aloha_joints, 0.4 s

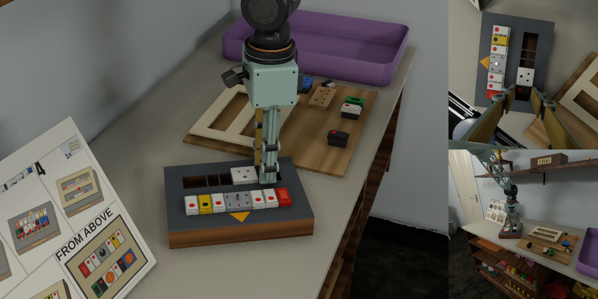R joints -2 56 82 0 42 -30, 941 29 73, 0 0 -100, 52 -85 0, 45. Torso joints 176. Base. Camera 614 936 758, 35 -75 -56, -91 -41 -1
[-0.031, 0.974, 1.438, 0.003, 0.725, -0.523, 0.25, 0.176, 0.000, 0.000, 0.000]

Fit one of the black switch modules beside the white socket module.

[-0.031, 0.992, 1.433, 0.003, 0.714, -0.523, 0.21, 0.175, 0.000, 0.000, 0.000]
